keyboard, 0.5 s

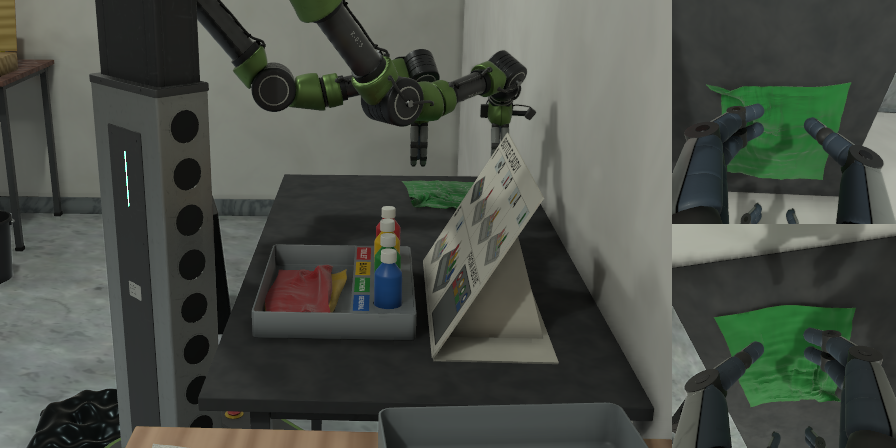R 393 555 2169, 0 100 0, -7 0 -100, 44, tips 0 -31 145, 12 30 147, -12 30 147. L 202 555 2185, 0 100 0, 8 0 100, 44, tips 0 31 145, 12 -30 147, -12 -30 147. Base. Camera 654, 0 32 95, 100 0 0

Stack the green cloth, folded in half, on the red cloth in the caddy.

R> f22 s2 q1 x10 thumb 0 5 0 index 0 -5 0 middle 0 -5 0 L> d2 f23 s5 q1 x10 thumb 0 -5 0 index 0 5 0 middle 0 5 0
